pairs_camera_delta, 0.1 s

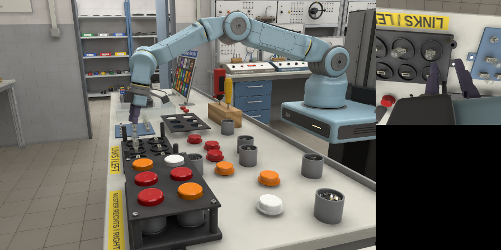R -178 -17 941, -19 97 17, -50 -24 83, 27. Base. Camera 335, -3 -96 -28

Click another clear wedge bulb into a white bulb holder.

position x=-12 y=-9 z=+67 rotation rx=-0.7 ry=-0.2 rz=+0.7 | base forward=+0 left=+0 turn_left=+0.0
